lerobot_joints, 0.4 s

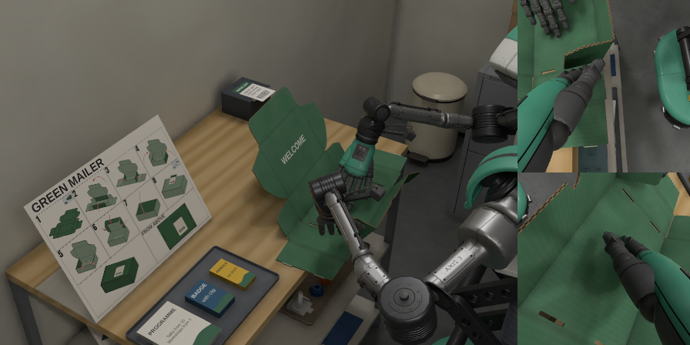R joints 47 27 -44 97 58 -88 -50, 482 -76 817, 14 -26 -96, -5 96 -27, 30, tips 55 104 74, 26 143 97, 4 154 101, -17 145 97, -40 123 85. L joints 43 66 -40 118 86 -86 -20, 370 237 869, -31 26 -92, -36 86 36, 29, tips 56 -104 74, 27 -142 99, 4 -154 102, -18 -145 97, -39 -121 88. Torso joints 235. Base. Camera -69 1288 1954, 43 -67 -60, -85 -53 -1
{"right_j1.pos": 46.6, "right_j2.pos": 26.8, "right_j3.pos": -43.8, "right_j4.pos": 97.3, "right_j5.pos": 58.2, "right_j6.pos": -88.3, "right_j7.pos": -50.0, "right_grip.pos": 31, "right_thumb_x.pos": 55.3, "right_thumb_y.pos": 103.7, "right_thumb_z.pos": 74.4, "right_index_x.pos": 26.3, "right_index_y.pos": 143.5, "right_index_z.pos": 96.9, "right_middle_x.pos": 4.0, "right_middle_y.pos": 154.1, "right_middle_z.pos": 101.4, "right_ring_x.pos": -17.2, "right_ring_y.pos": 145.3, "right_ring_z.pos": 97.5, "right_little_x.pos": -40.1, "right_little_y.pos": 123.3, "right_little_z.pos": 84.7, "left_j1.pos": 42.6, "left_j2.pos": 66.1, "left_j3.pos": -40.1, "left_j4.pos": 118.3, "left_j5.pos": 85.9, "left_j6.pos": -85.7, "left_j7.pos": -19.6, "left_grip.pos": 30, "left_thumb_x.pos": 55.7, "left_thumb_y.pos": -104.0, "left_thumb_z.pos": 74.3, "left_index_x.pos": 27.3, "left_index_y.pos": -141.9, "left_index_z.pos": 99.1, "left_middle_x.pos": 4.2, "left_middle_y.pos": -153.6, "left_middle_z.pos": 101.5, "left_ring_x.pos": -18.1, "left_ring_y.pos": -144.9, "left_ring_z.pos": 97.4, "left_little_x.pos": -39.3, "left_little_y.pos": -120.7, "left_little_z.pos": 88.2, "t1.pos": 234.7, "forward.pos": 0.0, "left.pos": 0.0, "turn_left.pos": 0.0}

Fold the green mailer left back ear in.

{"right_j1.pos": 47.9, "right_j2.pos": 26.0, "right_j3.pos": -46.4, "right_j4.pos": 95.4, "right_j5.pos": 55.4, "right_j6.pos": -90.5, "right_j7.pos": -49.2, "right_grip.pos": 16, "right_thumb_x.pos": 55.3, "right_thumb_y.pos": 103.7, "right_thumb_z.pos": 74.4, "right_index_x.pos": 26.4, "right_index_y.pos": 143.5, "right_index_z.pos": 96.9, "right_middle_x.pos": 8.0, "right_middle_y.pos": 127.6, "right_middle_z.pos": 123.0, "right_ring_x.pos": -17.2, "right_ring_y.pos": 145.3, "right_ring_z.pos": 97.5, "right_little_x.pos": -39.5, "right_little_y.pos": 122.6, "right_little_z.pos": 85.3, "left_j1.pos": 45.5, "left_j2.pos": 63.8, "left_j3.pos": -39.5, "left_j4.pos": 107.0, "left_j5.pos": 82.2, "left_j6.pos": -87.0, "left_j7.pos": -9.7, "left_grip.pos": 29, "left_thumb_x.pos": 56.0, "left_thumb_y.pos": -103.7, "left_thumb_z.pos": 74.3, "left_index_x.pos": 26.3, "left_index_y.pos": -141.4, "left_index_z.pos": 98.5, "left_middle_x.pos": 4.2, "left_middle_y.pos": -153.7, "left_middle_z.pos": 101.4, "left_ring_x.pos": -17.7, "left_ring_y.pos": -144.9, "left_ring_z.pos": 97.4, "left_little_x.pos": -39.8, "left_little_y.pos": -122.4, "left_little_z.pos": 84.6, "t1.pos": 234.1, "forward.pos": 0.0, "left.pos": 0.0, "turn_left.pos": 0.0}
